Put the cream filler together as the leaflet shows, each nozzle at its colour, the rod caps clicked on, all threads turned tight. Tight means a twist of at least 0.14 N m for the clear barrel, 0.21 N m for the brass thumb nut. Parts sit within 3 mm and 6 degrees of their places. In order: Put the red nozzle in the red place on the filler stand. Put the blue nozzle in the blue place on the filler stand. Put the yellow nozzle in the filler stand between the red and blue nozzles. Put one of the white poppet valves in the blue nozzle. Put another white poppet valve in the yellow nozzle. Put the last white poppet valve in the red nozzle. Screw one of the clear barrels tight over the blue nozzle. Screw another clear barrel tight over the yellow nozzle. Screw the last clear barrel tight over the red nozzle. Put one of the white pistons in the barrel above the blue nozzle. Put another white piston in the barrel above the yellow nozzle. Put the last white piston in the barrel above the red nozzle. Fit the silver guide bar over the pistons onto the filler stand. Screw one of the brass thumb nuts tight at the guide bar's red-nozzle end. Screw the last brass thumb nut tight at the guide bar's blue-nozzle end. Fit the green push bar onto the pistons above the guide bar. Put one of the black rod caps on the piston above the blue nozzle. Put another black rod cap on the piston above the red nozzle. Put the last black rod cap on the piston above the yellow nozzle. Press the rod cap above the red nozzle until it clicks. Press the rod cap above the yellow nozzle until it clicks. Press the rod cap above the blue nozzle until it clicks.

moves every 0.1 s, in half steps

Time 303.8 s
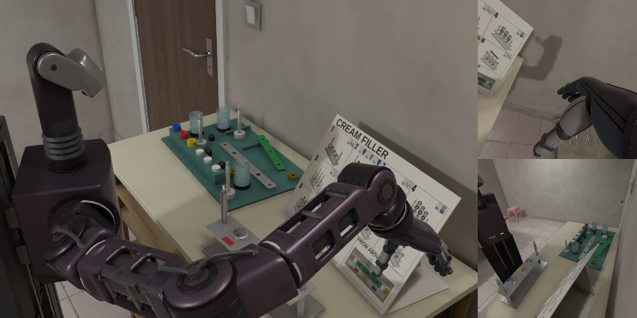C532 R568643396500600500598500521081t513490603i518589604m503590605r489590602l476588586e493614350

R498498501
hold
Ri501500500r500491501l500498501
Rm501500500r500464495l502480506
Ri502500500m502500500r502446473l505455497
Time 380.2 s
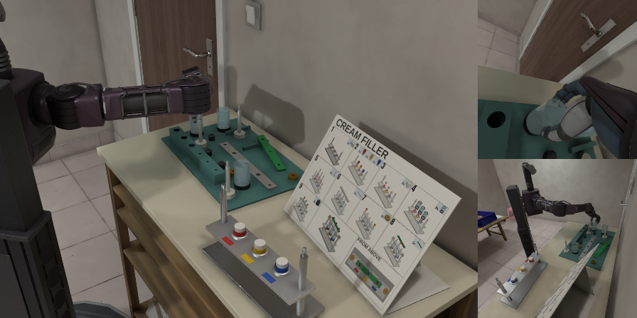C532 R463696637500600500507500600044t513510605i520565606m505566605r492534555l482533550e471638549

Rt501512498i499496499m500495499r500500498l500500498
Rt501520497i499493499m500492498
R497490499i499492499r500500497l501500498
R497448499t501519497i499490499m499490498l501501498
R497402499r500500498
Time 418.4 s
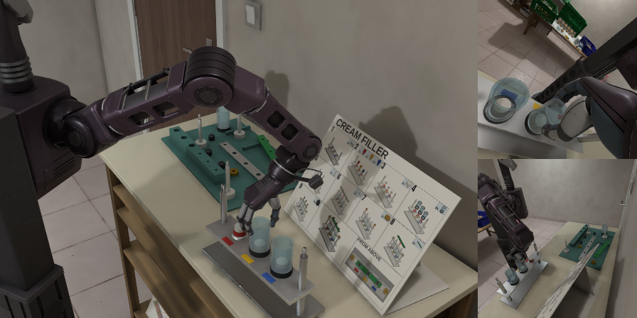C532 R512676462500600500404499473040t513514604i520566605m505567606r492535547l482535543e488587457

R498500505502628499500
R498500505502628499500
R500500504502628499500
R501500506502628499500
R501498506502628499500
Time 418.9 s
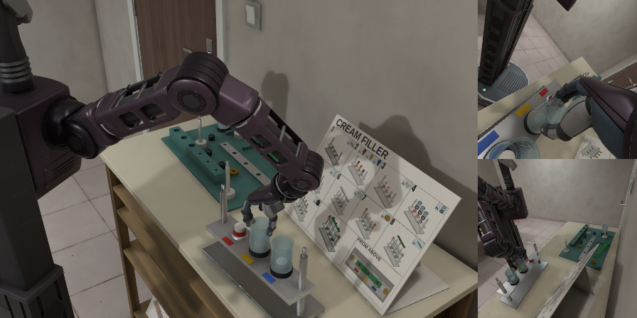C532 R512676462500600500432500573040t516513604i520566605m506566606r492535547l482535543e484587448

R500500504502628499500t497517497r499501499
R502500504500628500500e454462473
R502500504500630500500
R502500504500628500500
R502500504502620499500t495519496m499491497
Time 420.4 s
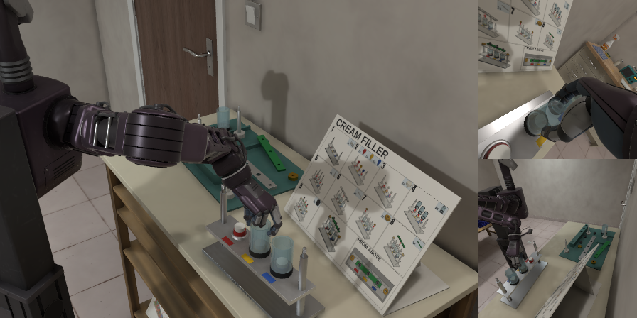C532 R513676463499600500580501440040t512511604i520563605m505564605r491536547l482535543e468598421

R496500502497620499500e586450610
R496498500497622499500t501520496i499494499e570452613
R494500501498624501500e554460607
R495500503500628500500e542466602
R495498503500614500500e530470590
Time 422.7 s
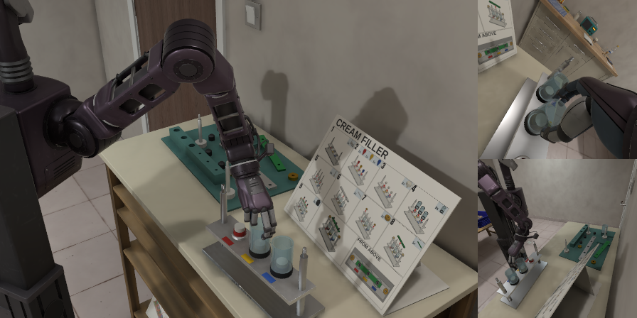C532 R512676463499600500551500414047t513509604i520569605m505569605r491535549l482534545e478575455

R500500500500378500500t500501500r500500503l500500503
R499500503501376497500r500500503
R499498503499376498500l500500501
R499498503499378498500t499501500r500500502l501499502
R500498500500376500500
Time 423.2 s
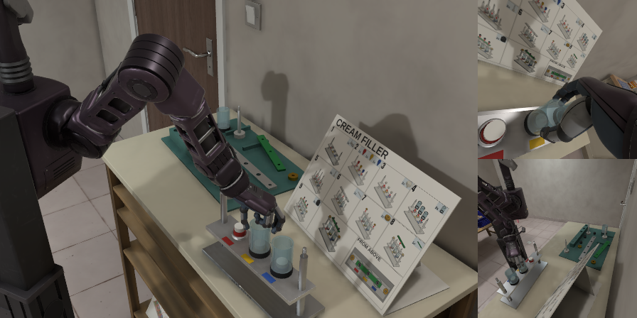C532 R512676463500600500600500501047t513510604i520568605m505569605r492534554l482533549e465576436

R500498500500376500500r500500501
R502498499500376500500
R500498500499378498500i499497500m500498500r500500501
R500500500500408500500i499495500m500495500
R499500503500454500500i500495500m500495500
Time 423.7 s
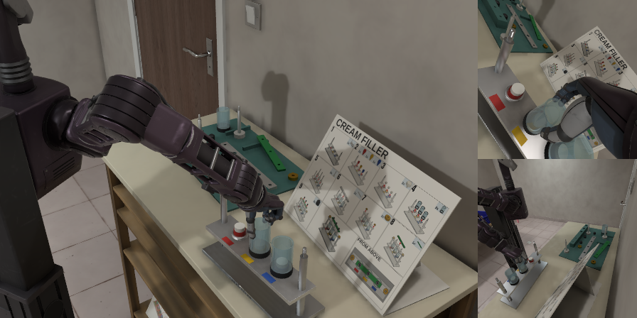C532 R512676462501600500553499585045t512510604i520567605m505567605r492534555l482533550e458586421

Ri500499500m500495500
Rt500503500i500499500m500499500
Rt501511499i500496499m500497499r500500498l500500499
Rt502517498i499492499m500494498l500500498
Rt502518497i499491499m500491497r500500497l501500498
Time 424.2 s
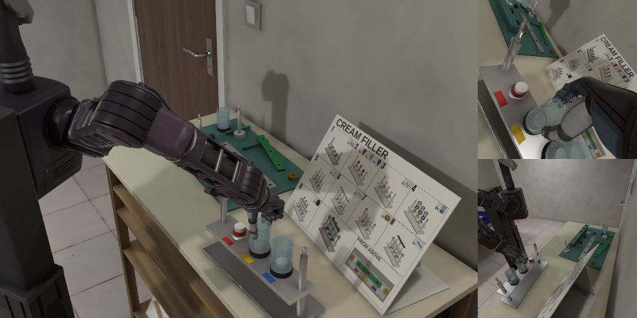C532 R512676462501600500548499588041t512512604i520566605m505565605r492534554l482533549e459587421

R499498503500514500500t502518497i499489499m500490498l501500498
R500498504500556500500r500500498l501500498
R500498504500598500500t502518497m500490498r500500498
R497498504500620500500r500500498l500500498
R497500504500624500500e536454567
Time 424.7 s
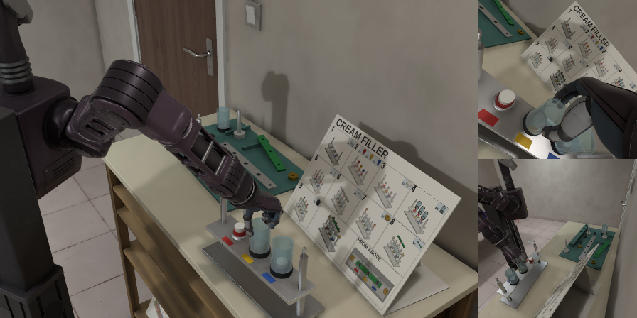C532 R512676463500600501587499549040t511511604i520565606m505563605r492534551l483533546e459580427

R499500503500624500500t503520496m500492497r500500498l500500498
R500500504500626500500
R500500504498624501500
R500500504498624501500t505520497r500501498l500501499
R500498504500624500500e558518556
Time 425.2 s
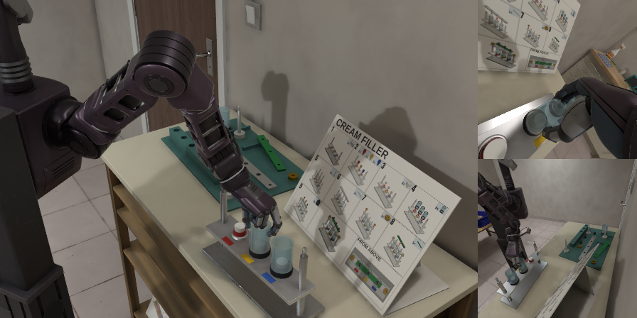C532 R512677462500600500586500448040t510511604i520564606m505563605r492534549l482533544e473576444

R500498504500624500500
R501500506500624500500e549530541
R501500506500626500500e542516560
R501498506500626500500e534500586
R503498507500612500500t503513498i499494499m500495499r500501499l500501500e527498580
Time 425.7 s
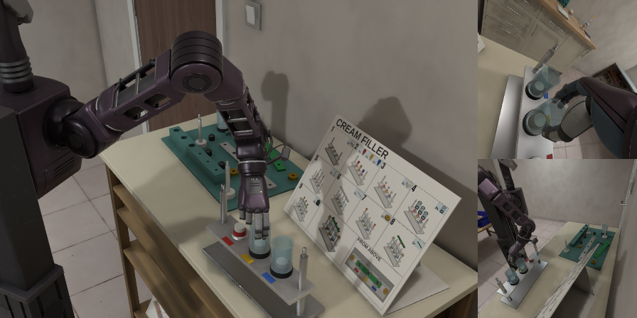C532 R512677462499600499507500400040t511511604i520564606m505563605r492535548l482534544e484580458

R503498507501568497500t500503500i500499500m500499500r500501500l500501500e515502546
Rt500498500i500501500m500501500r500499500l500499500
Rt500495500i500502500m500502500r500499500l500499500
R502500504502500499500i500502500
R502500504t500498500
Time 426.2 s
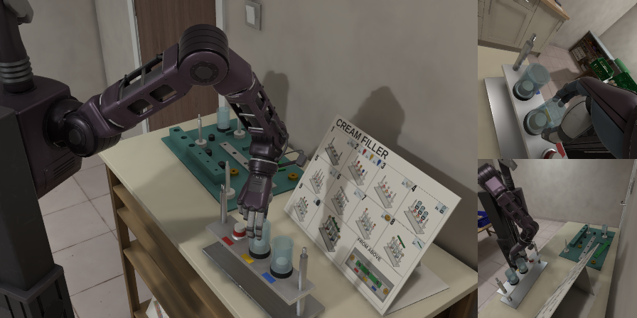C532 R512677462499600500467500406047t511508604i520568606m505567606r492534548l482533543e485580464

R502500504500486500500
R501498502500444500500m500500499
R500498500499404498500
R497498499500382500500e470474470
R496498502500376500500e466492421
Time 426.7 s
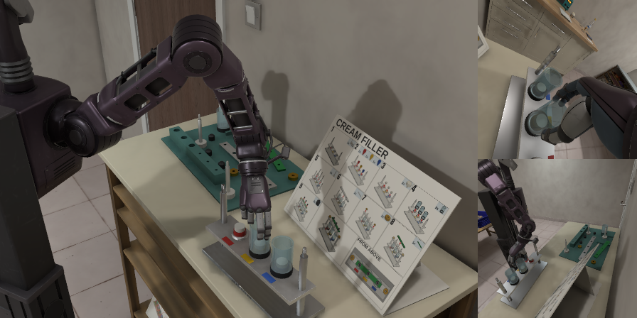C532 R512677462500600499520499402048t511508604i520569606m505568605r492534548l482533543e481575463

R498500501500376500500i500501500r500500501e462510388
R500500500502376499500e453508398
R501500502499376498500t501501500l500500501
R500498504499376498500m500501501r500500502
R498498505499378498500t501502500i500499500l501499504
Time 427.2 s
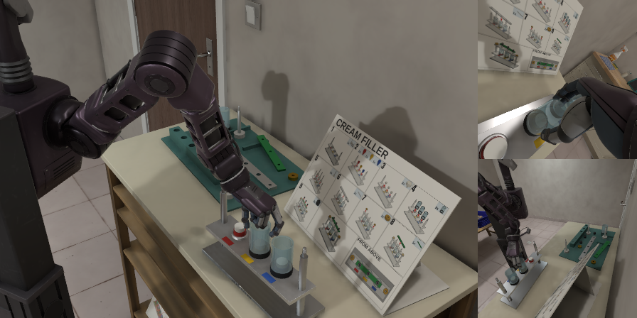C532 R512677463500600500596500470048t511508604i520569606m505568605r492534549l482533544e470575441

R499498503500376500500r499501504
R500498500500376500500t501501500r500500503
R499498498500376500500t501501500r500500503
R500500500500376500500l500500501
R500500500500390500500i500495500m500495500r500500503l500500502
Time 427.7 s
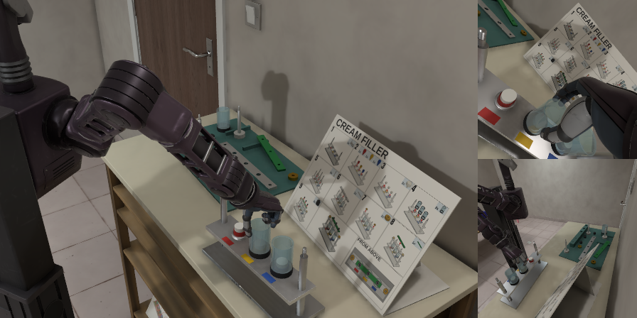C532 R512677463500600500573500569047t513509604i520568606m505569605r492534553l482532548e459583424

R499500503500432500500l500500502
R497498504500472500500i500498500m500495500
Rt500501500m500499500
Rt500508500i500496499m500497499r500500499
Rt501515499i499493499m500494498r500500497l500501498
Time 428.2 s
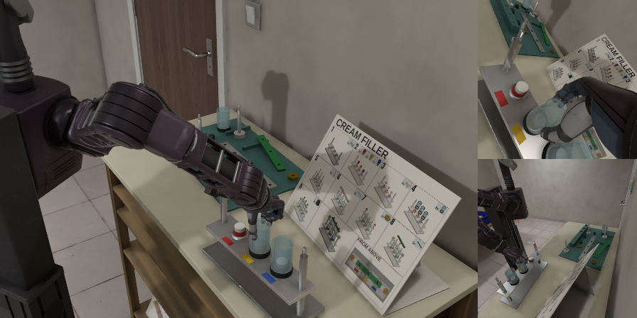C532 R512677463500600500548500588043t512510604i520566606m505565606r492534555l482532550e459588420

R499498503t501519497i499490498m500491497l501500498
Rm500491497
R499498503500518500500t501518496i499489498m500489497r500500498l501500498
R499498503500542500500r500500498
R499498503500560500500r500500498l500500498
